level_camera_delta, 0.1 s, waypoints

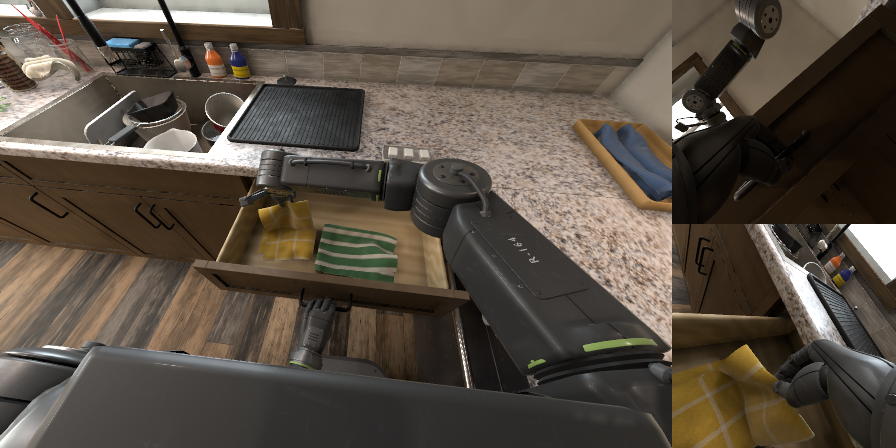R -144 467 400, 9 100 -2, -40 5 91, 0, tips 16 38 103, 19 49 106, 5 49 106, -11 42 103, -23 44 92. L -10 559 149, 21 69 69, -20 72 -67, 0, tips 13 -40 101, 16 -46 105, 4 -41 103, -10 -41 103, -25 -46 92. Base. Head 6 54. Camera 1342, 0 81 58, 100 0 0

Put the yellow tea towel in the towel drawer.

R502510505503503501500t502529482i497479490m499489495r500500499l500500500 L502497492499500500500t506475484i501519491m500504498r500499500l501503499 B500500500 E499500
